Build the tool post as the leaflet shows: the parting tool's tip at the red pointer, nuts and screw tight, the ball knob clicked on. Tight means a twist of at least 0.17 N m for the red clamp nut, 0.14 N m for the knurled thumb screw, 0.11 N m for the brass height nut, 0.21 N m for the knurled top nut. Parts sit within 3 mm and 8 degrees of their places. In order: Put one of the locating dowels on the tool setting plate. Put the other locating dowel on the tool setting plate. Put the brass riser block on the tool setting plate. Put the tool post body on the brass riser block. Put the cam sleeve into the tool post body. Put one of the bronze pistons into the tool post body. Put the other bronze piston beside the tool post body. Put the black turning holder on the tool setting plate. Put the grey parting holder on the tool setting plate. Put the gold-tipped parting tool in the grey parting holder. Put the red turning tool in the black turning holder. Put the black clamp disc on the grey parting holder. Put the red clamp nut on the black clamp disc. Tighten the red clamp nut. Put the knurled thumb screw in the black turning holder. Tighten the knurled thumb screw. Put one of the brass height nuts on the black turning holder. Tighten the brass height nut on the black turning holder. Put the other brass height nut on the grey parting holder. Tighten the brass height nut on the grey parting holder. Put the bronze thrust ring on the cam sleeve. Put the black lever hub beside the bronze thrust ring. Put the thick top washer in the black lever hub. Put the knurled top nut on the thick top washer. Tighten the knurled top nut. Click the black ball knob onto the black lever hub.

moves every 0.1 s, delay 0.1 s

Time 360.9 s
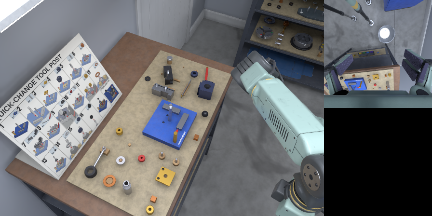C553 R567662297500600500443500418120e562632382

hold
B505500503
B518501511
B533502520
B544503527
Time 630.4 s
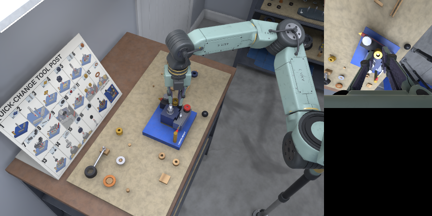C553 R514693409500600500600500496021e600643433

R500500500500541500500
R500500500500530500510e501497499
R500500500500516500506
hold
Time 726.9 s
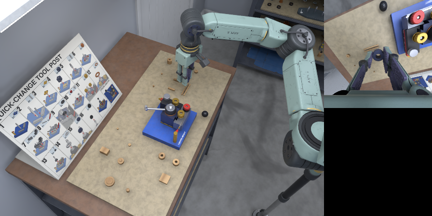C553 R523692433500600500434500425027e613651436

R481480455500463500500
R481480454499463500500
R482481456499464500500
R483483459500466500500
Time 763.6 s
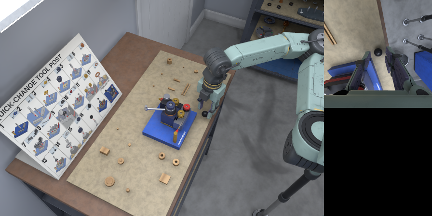C553 R544711410500600500575500434039e631654434

R500511500
R500509500
R500505500
R500502500
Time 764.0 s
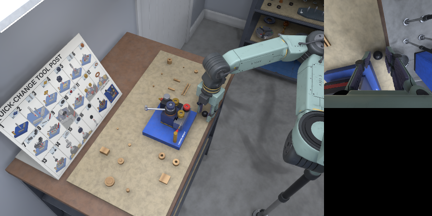C553 R544716410500600500575500434039e631656434

hold
R500500500500500500477
hold
hold
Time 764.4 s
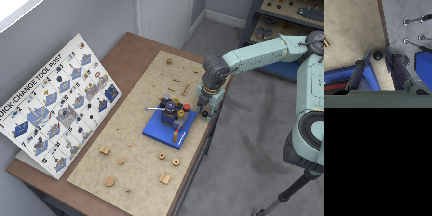C553 R544716410500600500575500434037e631656434

hold
hold
hold
hold
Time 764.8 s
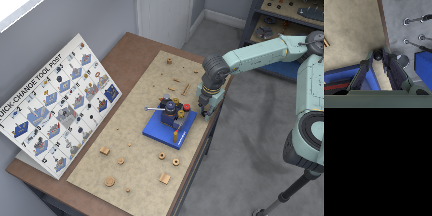C553 R544716410500600500575500434023e631656434

R500500500500500500492
hold
hold
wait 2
R500494500
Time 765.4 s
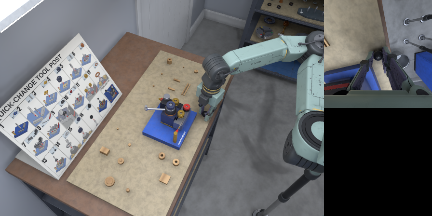C553 R544716410500600500575500434022e631656434

R500485500
R500473500
R500465500
R500461500e499486496
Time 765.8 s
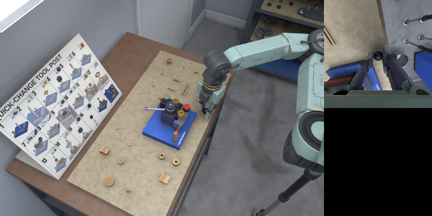C553 R544707410500600500575500434022e631651433

R499459500
R495461499
R490465498
R480473496
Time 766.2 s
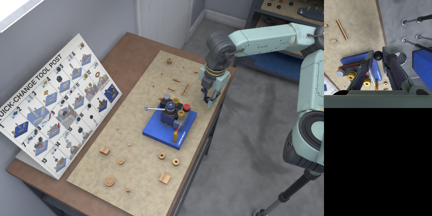C553 R543692410500600500575500434022e630646431

R470481493
R460488491
R454492490
R451494489e451494497
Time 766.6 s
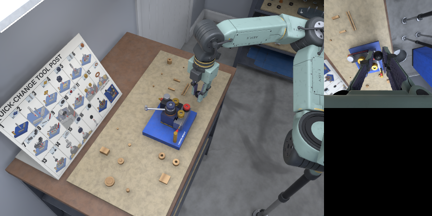C553 R531683407501600500575499434022e616639430

R449495489
R449496489
R450495489500499501500
R451496489
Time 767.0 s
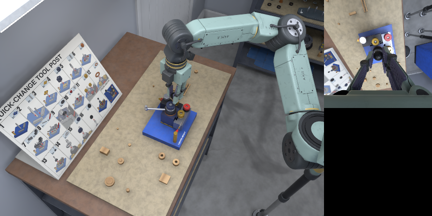C553 R509680403501600500575499434022e593636428

R453498490
R466504493
R479509495
R491512499
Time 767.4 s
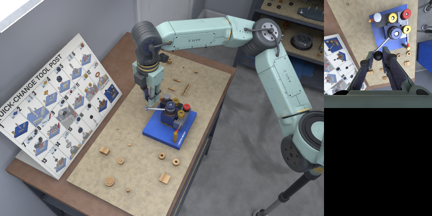C553 R490680399501600499576499435022e575636422

R497511500
R500507500
R500504500
hold
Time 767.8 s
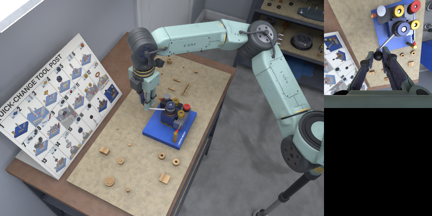C553 R487684399500600500576500435022e573637422

hold
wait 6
R500501501
R500503501
R500505500
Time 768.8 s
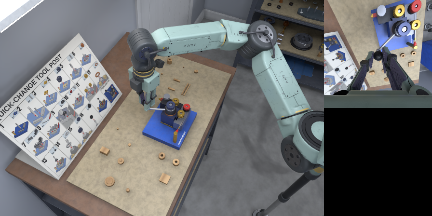C553 R487684399500600500576500435022e573638422

R500506500
R500507500
R500508500
R500508500
